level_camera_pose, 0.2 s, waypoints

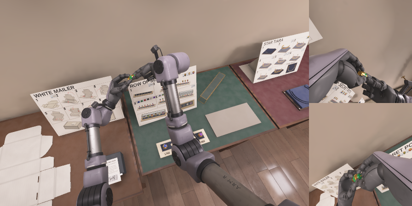R -88 499 427, -87 45 -20, 8 54 84, 11, tips 13 34 124, 22 61 125, 5 60 124, -12 43 56, -28 40 51. L -119 509 419, 87 -41 28, 29 -4 -96, 13, tips 15 -34 124, 22 -60 125, 5 -62 126, -12 -43 56, -28 -40 51. Base. Head -17 60. Camera 877, 0 87 50, 100 0 0
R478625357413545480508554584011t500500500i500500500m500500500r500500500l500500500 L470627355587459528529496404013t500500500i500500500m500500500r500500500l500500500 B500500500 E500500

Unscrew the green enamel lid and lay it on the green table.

R477625357412544480498539592000t501517494i499488496m500494497r500499500l500499500 L471627355587459528522482404000t499499500i500501500m500502499
